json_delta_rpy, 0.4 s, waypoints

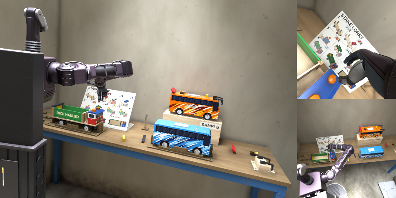R 521 -209 1000, -1 0 -100, 100 1 -1, 40, tips 13 13 104, 20 66 106, 5 66 105, -8 34 55, -18 32 50. Base. Camera -962 -614 1358, 98 4 -20, 7 -99 11

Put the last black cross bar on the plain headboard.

{"arm": {"position": {"x": -10.1, "y": -111.2, "z": -28.0}, "rotation": {"roll": -0.3, "pitch": -0.1, "yaw": -27.7}, "grip": 0.50, "thumb": {"thumb_x": 0.1, "thumb_y": -0.2, "thumb_z": 0.0}, "index": {"index_x": 0.0, "index_y": 0.1, "index_z": 0.0}, "middle": {"middle_x": 0.0, "middle_y": 0.1, "middle_z": 0.0}, "ring": {"ring_x": -0.1, "ring_y": 0.1, "ring_z": -0.4}, "little": {"little_x": 0.2, "little_y": 0.0, "little_z": 0.1}}, "base": {"forward": 0.0, "left": 0.1, "turn_left": 0.0}}
